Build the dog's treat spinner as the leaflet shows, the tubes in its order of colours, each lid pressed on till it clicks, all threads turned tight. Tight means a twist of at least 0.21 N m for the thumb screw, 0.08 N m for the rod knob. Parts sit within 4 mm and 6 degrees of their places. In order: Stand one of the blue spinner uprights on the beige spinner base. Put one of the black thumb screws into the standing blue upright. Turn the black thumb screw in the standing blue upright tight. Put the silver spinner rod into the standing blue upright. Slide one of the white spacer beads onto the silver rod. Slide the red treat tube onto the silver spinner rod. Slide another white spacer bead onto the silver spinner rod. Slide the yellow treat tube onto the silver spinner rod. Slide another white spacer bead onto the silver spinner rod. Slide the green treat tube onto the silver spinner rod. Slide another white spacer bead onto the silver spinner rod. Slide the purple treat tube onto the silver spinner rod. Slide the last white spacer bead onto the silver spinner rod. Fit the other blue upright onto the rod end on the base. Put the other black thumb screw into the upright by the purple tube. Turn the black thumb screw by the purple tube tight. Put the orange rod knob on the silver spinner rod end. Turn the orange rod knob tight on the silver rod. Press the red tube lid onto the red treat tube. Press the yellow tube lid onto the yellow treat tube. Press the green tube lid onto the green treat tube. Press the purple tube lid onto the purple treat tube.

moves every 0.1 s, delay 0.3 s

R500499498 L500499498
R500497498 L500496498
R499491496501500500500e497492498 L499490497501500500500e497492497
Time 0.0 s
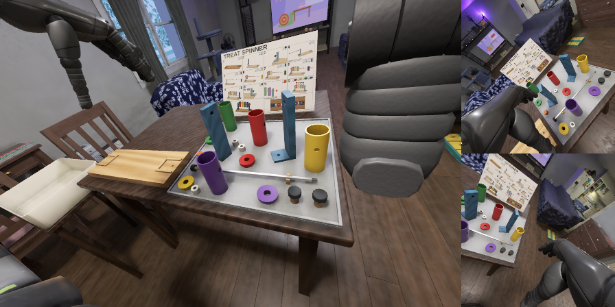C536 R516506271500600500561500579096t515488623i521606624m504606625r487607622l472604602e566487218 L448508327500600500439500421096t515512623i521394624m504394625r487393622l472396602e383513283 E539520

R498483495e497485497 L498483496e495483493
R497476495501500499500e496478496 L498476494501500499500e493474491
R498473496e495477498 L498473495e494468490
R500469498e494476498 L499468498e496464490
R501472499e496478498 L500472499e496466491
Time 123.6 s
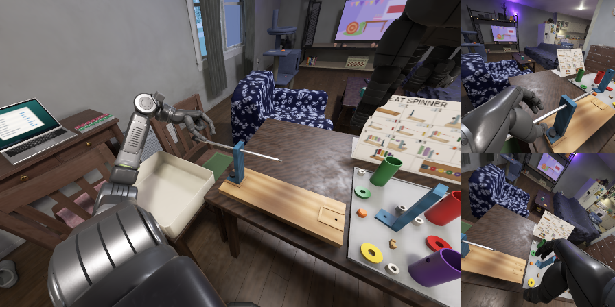C540 R545529307491599507569502572068t515504625i524585626m506589625r490540566l479539560e587502230 L472583379553577464433511426026t515474624i524433626m506433626r490459566l479461560e412597320 E546537

R488543533508496510500t500509500i500494500m501488500 L482486486507503515500
R488542533508495510500t500509500i500495500m501495500 L486489489506502512500
R488542533508495510500t500503500m500495500e503533519 L493493493503501507500
R488542533508495510500t500504500
R488542533508496509500t500503499i500497499m500497499r500500499 L500499499
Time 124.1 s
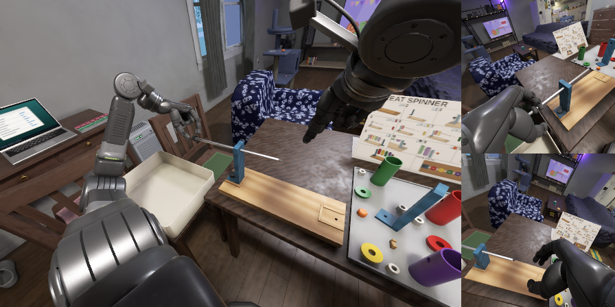C540 R538550324474595518563503578033t515521625i524569626m506570625r490540566l479539560e591516239 L461577372528592474429502430026t515474624i524433626m506433626r490459566l479461560e407588320 E546537

R487543534508496509500t501511497i499495498m500495498r500500497l500500498
R488542534508496509500t500501500i500501500m500501500r500501500l501500500
R488541532508495509500i500502501m500501501r500500501e493541517
R490536528507496508500l500500501e492536514
R492528522506497507500e492527510
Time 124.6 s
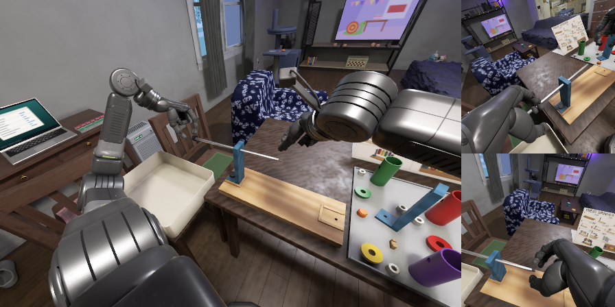C540 R531571341458587526556502583019t516530623i523564624m506564624r490540565l479539559e592533248 L459576371524594475428500430026t515474624i524433626m506433626r490459566l479461560e406587321 E546537

R496515512e494515506
R499505504
hold
hold
hold
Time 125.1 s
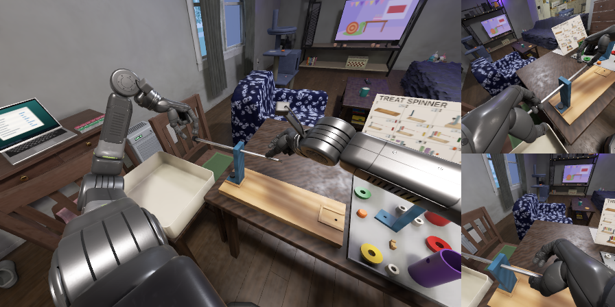C540 R527585353447579531551500586025t515527624i524567626m506567625r490540566l478539560e589549253 L460576372524594475428500430026t515474624i524433626m506433626r490459566l479461560e406587320 E546537

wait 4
R500498498
hold
hold
R501498498
hold
hold
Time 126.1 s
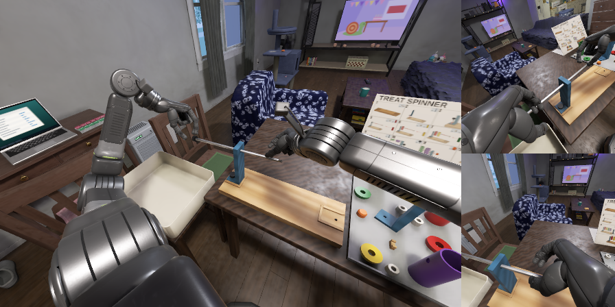C540 R527585353448579531551500586025t515527624i524567626m506566625r490540566l478539560e589549253 L460576372524594475428500430026t515474624i524433626m506433626r490459566l479461560e406587321 E546537

R500509499
R500518500500500501500
R500522500
R501516500
R500508498
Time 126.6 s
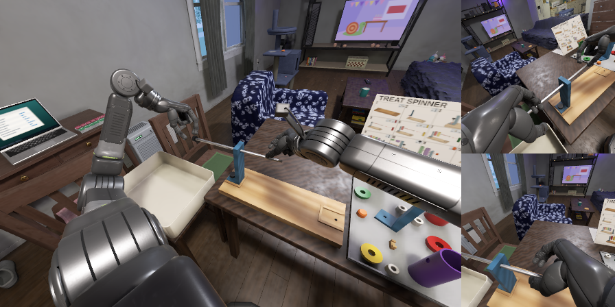C540 R527587353448579531551500586025t515527624i524567626m506566625r490540566l478539560e590549253 L460576372524594475428500430026t515474624i524433626m506433626r490459566l479461560e406587321 E546537

R500502498
hold
Rt500504500i500496500m500497500
Rt500506500i500494500m500495500
Ri500494500m500495500
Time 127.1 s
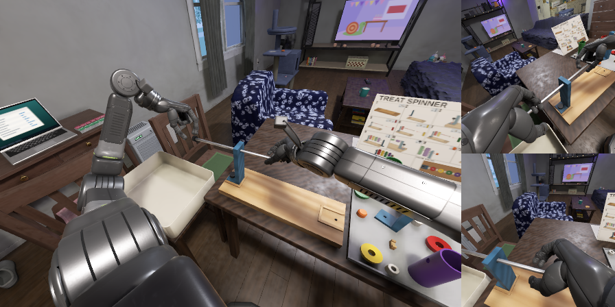C540 R527592353447579531551500586025t515527624i524567626m506566625r490540566l478539560e590554253 L460576372524594475428500430026t515474624i524433626m506433626r490459566l479461560e406587321 E546537

Rt500505500i500494500m500495500
Rt500504500i500494500m500495500
Rt500504500i500494500m500494500
Rt500505500i500493500m500494500
Rt499500500i500499499m500494500
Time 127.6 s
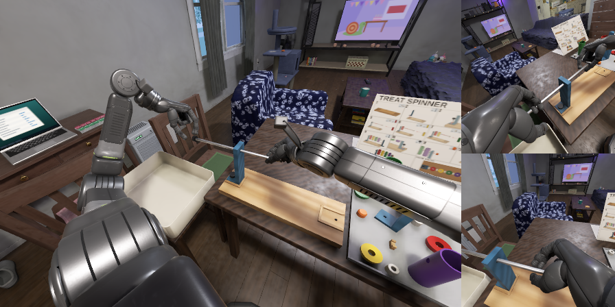C540 R527593353447579531551501586011t515533624i524559626m506560626r490540566l478539560e590554253 L460576372524594475428500430026t515474624i524433626m506433626r490459566l479461560e406587320 E546537

Rt500503499i499496498m500499499
Rt500508497i499495498m500498498r500500499l501500499
Rt501513496i499493498m500497498r500500497l501500497
Rt501513496m499496498
Ri498492497r500500497l501500497
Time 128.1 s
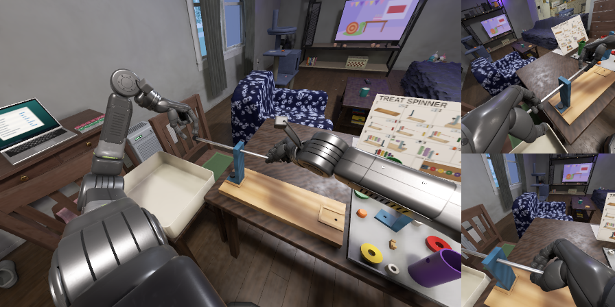C540 R527592353447579531551501586005t515534625i524555626m506554626r490540566l478539560e590554253 L460576372524594475428500430026t515474624i524433626m506433626r490459566l479461560e406587321 E546537

Rr500500497l501500498
Rm500496498l500500498
Rr500500497l500500498
hold
Rr500501497l500501498
R501501498501500501500
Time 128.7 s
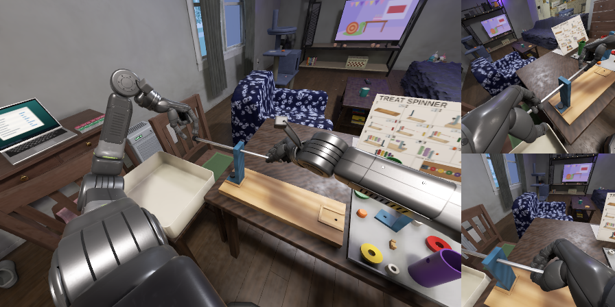C540 R527592353447579531551501586004t515535625i525554626m506554625r490540561l479539555e590554253 L460576372524594475428500430026t515474624i524433626m506433626r490459566l479461560e406587320 E546537

R503504497503500504500
R512506492503500505500r500501498l500501498
R526503484e522505481
R536500477501500501500e528498474
R540499475r499502499e529496470
R540500475e526498470
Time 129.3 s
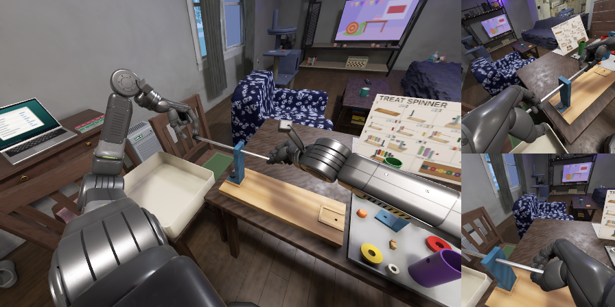C540 R529594352444576533551500586004t515535625i525554626m506554625r490541558l478541552e592557251 L460576372524594475428500430026t515474624i524433626m506433626r490459566l479461560e407587320 E546537

R540500476e524498469
R539500476e522497469
R539499475e521496467
R540499475e519496467
R539498476e516496468
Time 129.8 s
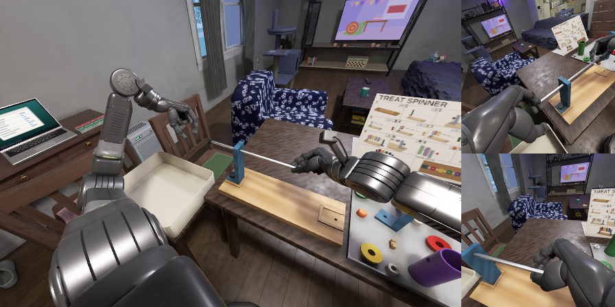C540 R547594341443575534552500586004t515535625i524554626m506554625r490543556l478541551e606557236 L460576372524594475428500430026t515474624i524433626m506433626r490459566l479461560e406587321 E546537

R532499481e512497474
R521499487
R511500492
R507499495
R504501497500500501500
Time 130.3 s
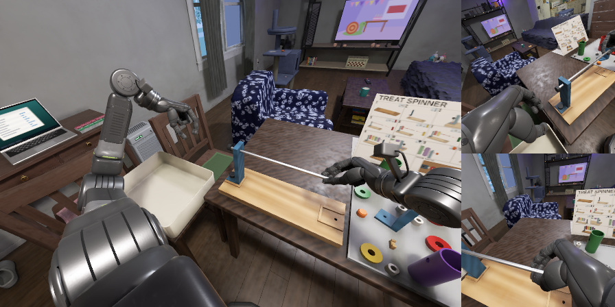C540 R566594330443575534552500586004t515535625i524554626m506554625r490543556l478541551e614555220 L460576372524594475428500430026t515474624i524433626m506433626r490459566l479461560e406587321 E546537

R502505498501500502500
R501509498502500503500
R501511498502500503500
R501509499502500503500
R501504499
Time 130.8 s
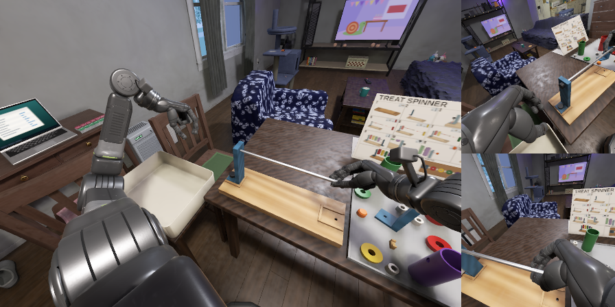C540 R569595328442574534551500586004t515535625i524554626m506554625r490543556l478541551e616556217 L459576372524594475428500430026t515474624i524433626m506433626r490459566l479461560e406587321 E546537

hold
hold
hold
Rt501506498i499496499m500499499
Rt499500500i500499500m500499500
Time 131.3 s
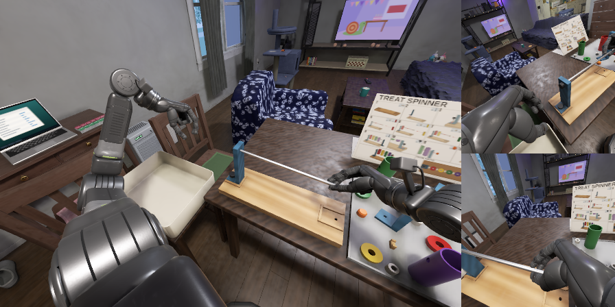C540 R569599328440571536551500586004t515535625i525555626m506554625r490543556l478541551e616560216 L459576372524594475428500430026t515474624i524433626m506433626r490459566l479461560e406587321 E546537

Rt500499500i500501500m500501500
Rt500498500i500502500m500502500
Rt500498500m500503500
Rt500498500i500503500m500503500
Rt500493500i499510499m500509500r500500503l500500502
Ri499510499m500509500r500499504l500499503
Rt500496499r500498507l501498506
Rt500499500m500503500
Rr500501503l500500503
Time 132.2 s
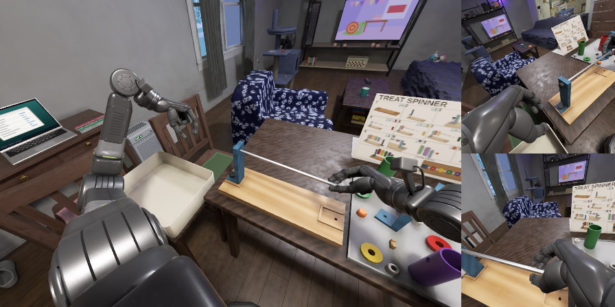C540 R569599328440571536551500586014t515531625i525560626m506559625r490543557l478541551e616560216 L459576372524594475428500430026t515474624i524433626m506433626r490459566l479461560e406587321 E546537

Rm500501500r500500502l500500502
Rr500500502
Ri500499500r500499502
Rl501500501
Rr500499501
hold
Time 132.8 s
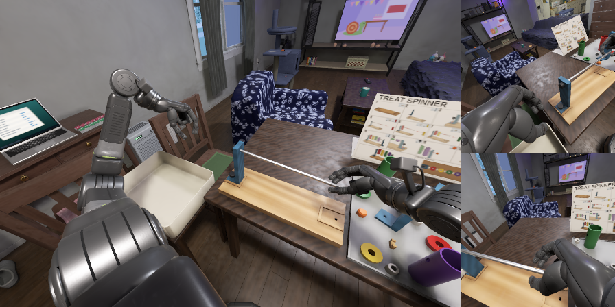C540 R569599328440571536551500586025t515527625i524567625m506567625r490541565l478539559e616560216 L459576372524594475428500430026t515474624i524433626m506433626r490459566l479461560e406587321 E546537

E498500
E482500
E452500
E417500
E390500
E379500
E388500
E414500
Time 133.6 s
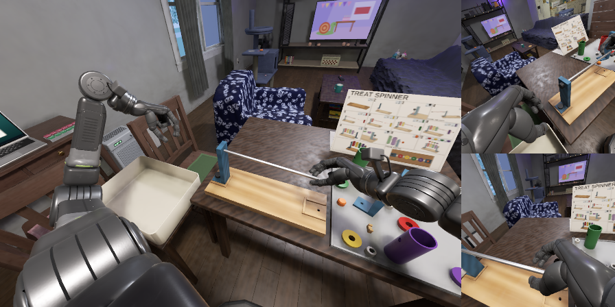C541 R553598337435571526538500593025t515527625i524566625m506567625r490540566l479539559e617560234 L438576364528594479440500420026t515474624i524433626m506433626r490459566l479461560e393587305 E537537

hold
hold
hold
hold
hold
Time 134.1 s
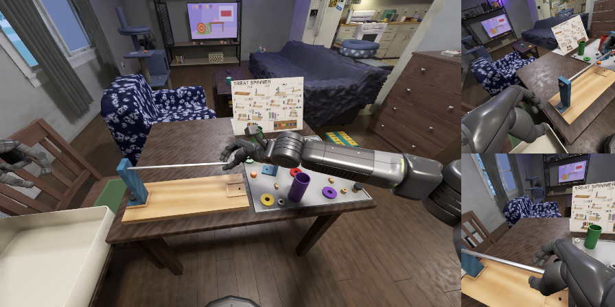C542 R492598349430571490486500599025t515527625i524566625m506567625r490540566l479539559e599559292 L379576315534594495488500401026t515474624i524433626m506433626r490459566l479461560e370586242 E507537

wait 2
R502486499t500496500i500504500m500504500
R505473499500500498500
R518469496502500492500e509469495
R532477492503500486500e515466490
R542489489503500482500e518470486
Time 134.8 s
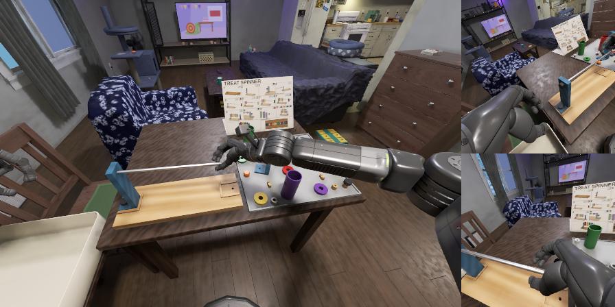C542 R489597349431571488483500599027t515526625i524567625m506568625r490540566l479539559e597559295 L377576311535594496491500400026t515474624i524433626m506433626r490459566l479461560e370586238 E506537

R544499489503500480500e516476486
R541508489503499480500
R537515490503499480500
R534521491503500480500
R532527492503500479500
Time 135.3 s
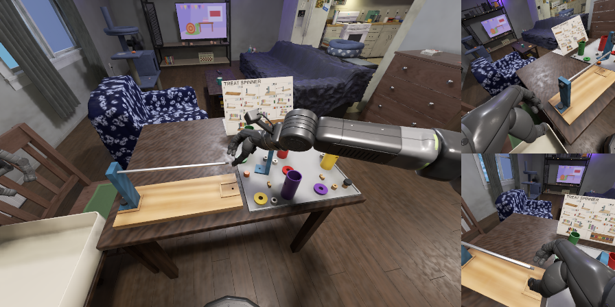C542 R504589346449585492484500599033t515523625i524570625m506571625r490540566l479539559e604545290 L377576312535594497491500400026t515474624i524433626m506433626r490459566l479461560e370586238 E506537

R529531493503500480500
R526535493504500480500e497501503
R525537493504500480500e495503505
R524538493504500480500e493505507
R524538493503500480500e490508509
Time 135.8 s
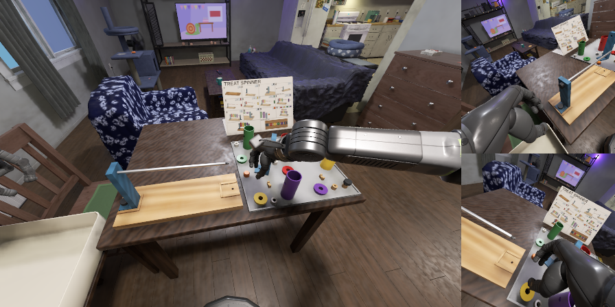C542 R522601342480598496483500599033t515523625i524570625m506571625r490540566l479539559e608542287 L377576312535594496491500400026t515474624i524433626m506433626r490459566l479461560e370586238 E506537

R524539493503500480500e488508510
R521533494503500483500
R517526495502500487500
R510514497501500493500
R504505499501500497500
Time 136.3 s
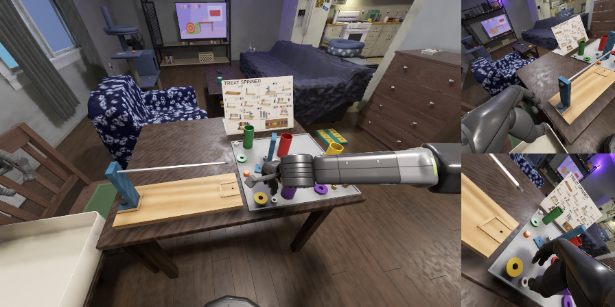C542 R535619339514599502483500599033t515523625i524570625m506571625r490540566l479539559e604545290 L377575311535594496491500400026t515474624i524433626m506433626r490459566l479461560e370586238 E506537

hold
hold
hold
hold
hold
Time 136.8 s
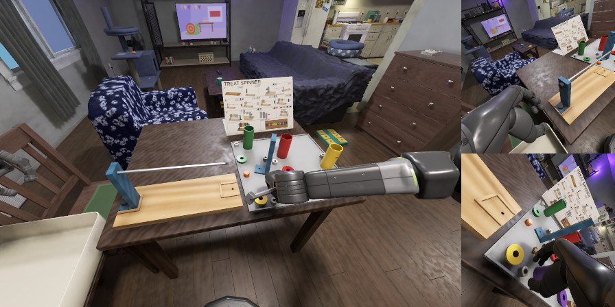C542 R540627338526596505483500599033t515523625i524570625m506571625r490540566l479539559e602548292 L377576312535594496491500400026t515474624i524433626m506433626r490459566l479461560e370586238 E506537

hold
hold
R501500500
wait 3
R502514499500500499500
R503527500
R503530499e494517505
R501520500500500500500
R500510500
hold
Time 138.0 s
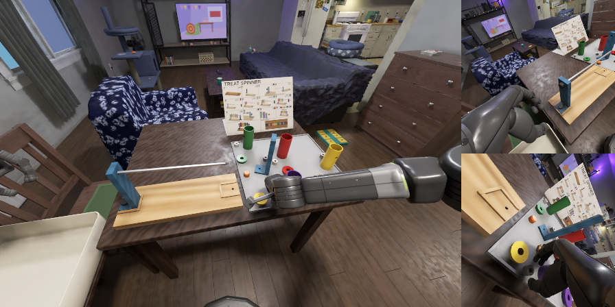C542 R541634338527596504483500599033t515523625i524570625m506571625r490540566l479539559e602551292 L377576312535594496491500400026t515474624i524433626m506433626r490459566l479461560e370586238 E506537

hold
Rt500505500i500497500m500497500
Rt500511500i500492500m500492500
Rt500508499i500491500m500491500
Rt501507498i500498499m500498499r500500499
R501500500t501509497i499499499m500499498r500501498l500500498
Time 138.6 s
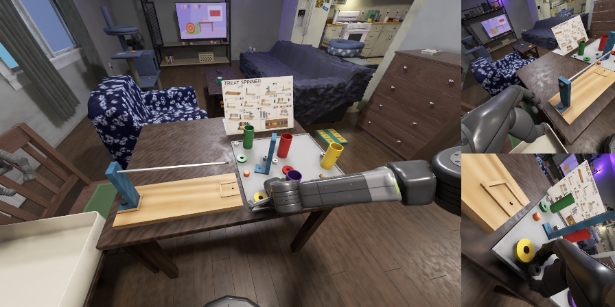C542 R541637338528596504483500599032t515523625i524570625m506570625r490540566l479539559e600554293 L377575311535594496491500400026t515474624i524433626m506433626r490459566l479461560e370586238 E506537

Rt501510497r500500497
Rt501511497i499498499m500498499r500500497l500500497
Rt502512497i500497499r500500497
Rt502513497m500497499r500500497l501501498
Rt502514496i500497499r500500497l501501498
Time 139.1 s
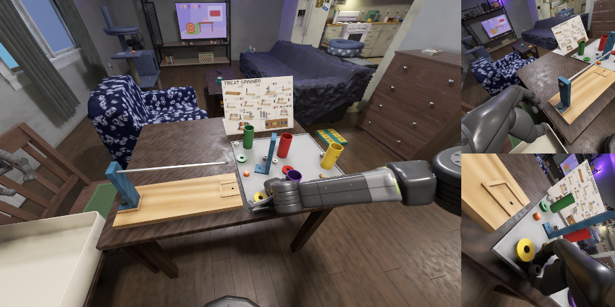C542 R541637338528596504483501599020t514529624i523564625m506564624r490540564l479539558e600554293 L377575311535594497491500400026t515474624i524433626m506433626r490459566l479461560e370586238 E506537

Rt502515496i499496499m500496499l501501498
Rr500501497l500500498
R500494501499501501500l500500498
R498485499498502503500r500501498l500500498
R496478496495504507500r500501498l500501498
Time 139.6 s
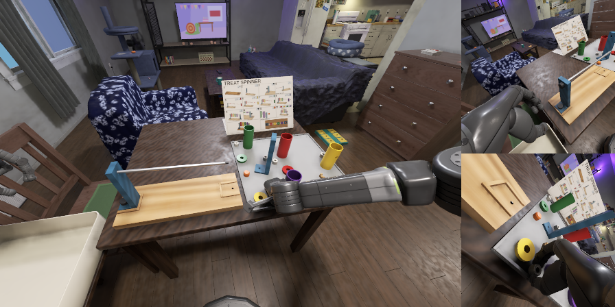C542 R541637337528596504483501599018t514530624i523563624m506563624r490540560l479541554e600554293 L377575311535594497491500400026t515474624i524433626m506433626r490459566l479461560e370586238 E506537

R493478491492506511500t501507498i500497499m500497499
R491480488489508513500r500501499
R490482488488508514500r499501499e507491494
R490483488488509514500
R491484489488509514500
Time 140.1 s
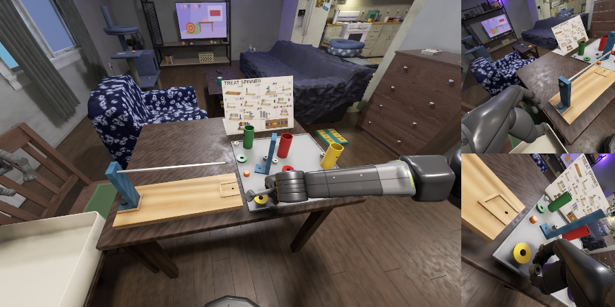C542 R538630335517598495489507599018t515531624i524564625m507565624r490542556l478541551e603551291 L377575311535594496491500400026t515474624i524433626m506433626r490459566l479461560e370586238 E506537

R491485490488509514500
R491485494488509515500
R491487497488508515500
R491488499488508514500
R492488502488509514500
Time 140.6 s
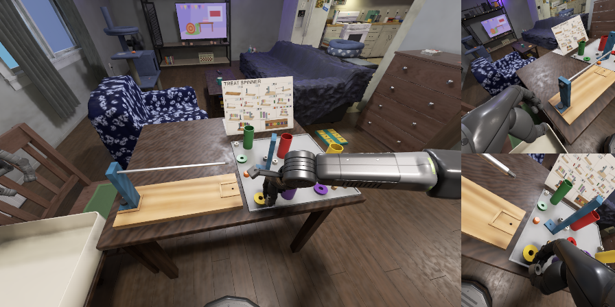C542 R532622329491596474501526597018t515531624i524564625m507565624r489542556l478541551e607548288 L377576312535594496491500400026t515474624i524433626m506433626r490459566l479461560e370586238 E506537

R491488505489509514500
R492488508489509514500
R492489509488508514500
R492489511488508514500
R492490513488509515500e497508503
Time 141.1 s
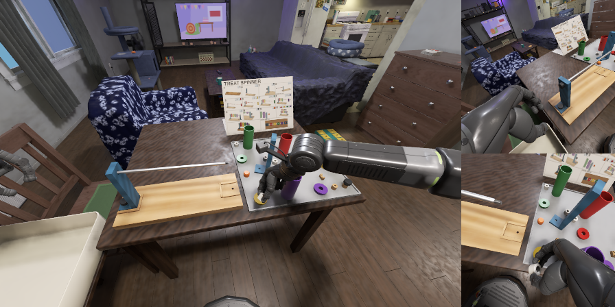C542 R526616329464584459506545589018t515531624i524564625m507565624r489542556l478541551e610551286 L377576312535594496491500400026t515474624i524433626m506433626r490459566l479461560e370586238 E506537

R492491515489509515500
R492492517489509514500
R492492517489509514500
R492491518488509514500
R492492518488509515500t501509498i499496499m499495498r500501500
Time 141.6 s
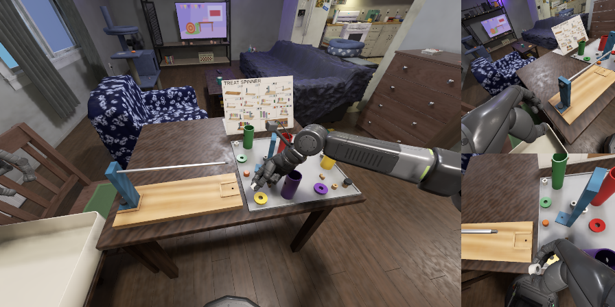C542 R520610335439563452504563577018t515531624i524564625m507565624r489542556l478541551e609555287 L377575311535594496491500400026t515474624i524433626m506433626r490459566l479461560e370586238 E506537

R491492518489508514500t500507498m499496498
R491492517489509514500t501509498m500495498
R490491517489509514500t500507498m500496498
R490492516489509514500t501509498
R489492515489509515500t500507498i500497500m500496499
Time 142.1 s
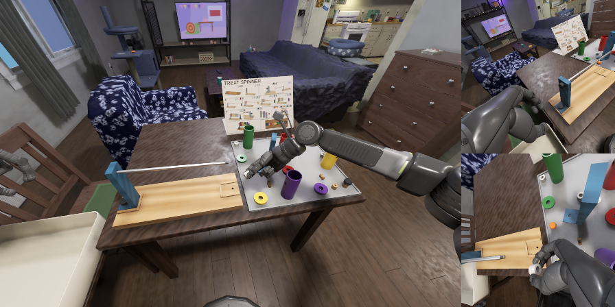C542 R515605345420536452498578563018t515531624i523564625m506564624r490543556l478541551e605562289 L377575311535594496491500400026t515474624i524433626m506433626r490459566l479461560e369586238 E506537

R489493511490509514500t500508498
R488495506493508512500t500507498
R490496501496505508500t501508498i499496499m500495498
R495498499498503504500
hold
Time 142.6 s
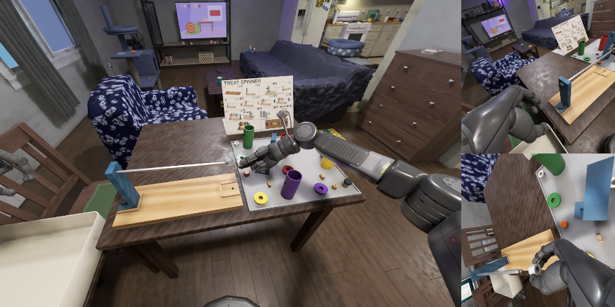C542 R509601352408507461486586549018t515531624i524564625m506564624r490543556l478541551e600570291 L377575311535594496491500400026t515474624i524433626m506433626r490459566l479461560e370586238 E506537

hold
R501499499
hold
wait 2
R499498498500501501500
R497497497500502501500
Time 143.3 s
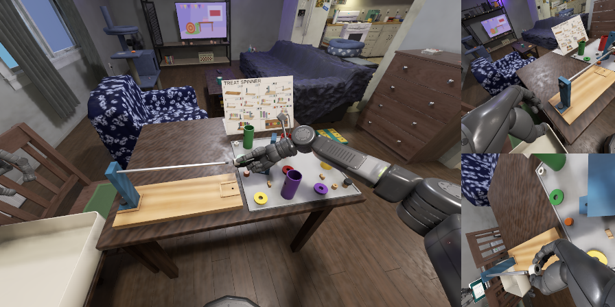C542 R507600353406502465484587547018t515531624i523564625m506564624r490543556l478541551e600573291 L377575311535594496491500400026t515474624i524433626m506433626r490459566l479461560e370586238 E506537

R494497495500503502500e503497498
R492497494500503502500
R490498495500503501500
R489499496
R488498497
R487498497
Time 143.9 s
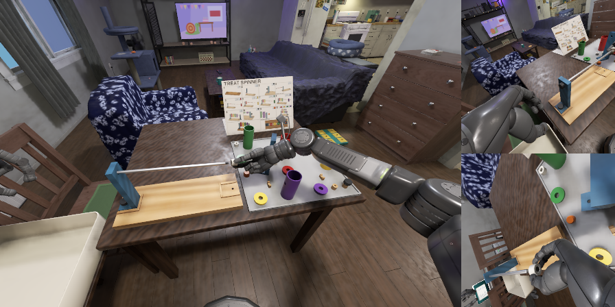C542 R504600352405500468483586548018t515531624i523564625m506564624r490543556l478541551e601572290 L377576312535594496491500400026t515474624i524433626m506433626r490459566l479461560e370586238 E506537

R482498496
R478498495
R478497495
R483498496
R490498497
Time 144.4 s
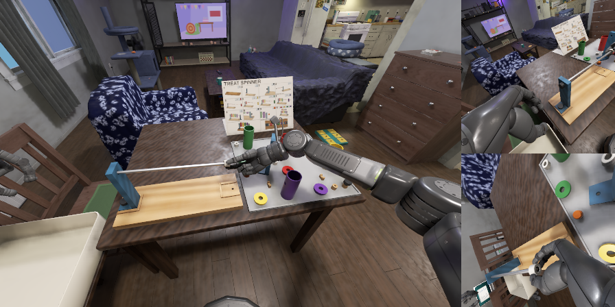C542 R497599350405500469484586548018t515531624i523564625m506564624r490543556l478541551e598572292 L377576312535594496491500400026t515474624i524433626m506433626r490459566l479461560e370586238 E506537

hold
hold
hold
hold
hold
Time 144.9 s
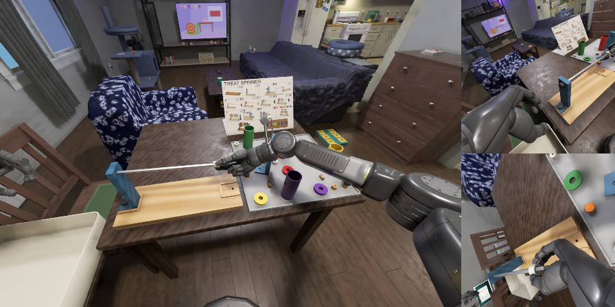C542 R490599349405500469484586548018t515531624i523564625m506564624r490543556l478541551e595572294 L377576312535594496491500400026t515474624i524433626m506433626r490459566l479461560e370586238 E506537

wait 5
Rt500508498i499495499
Rt500506499i500497499m500497499
Rt500502500i500499500m500499500
Rt501500500i500501500m500501500
Rt500499500i500502500m500502500
Rt500498500i500503500m500502500
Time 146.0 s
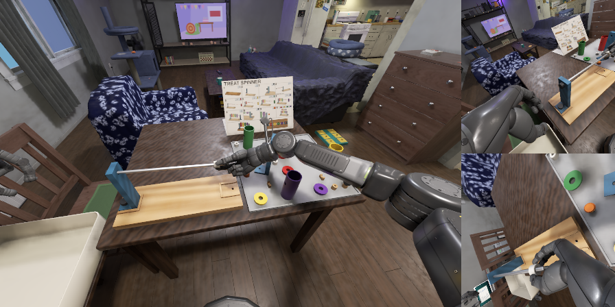C542 R490599349405500469484586548018t514531624i524564625m506564624r490543556l478541551e595572294 L377576312535594496491500400026t515474624i524433626m506433626r490459566l479461560e370586238 E506537

Rt500498500i500503500m500503500
Rt500498500
Rt500497500m500501500r500500503l501498502
Ri500501500r500500504l501498505
Rm500500501r501496505l501498505
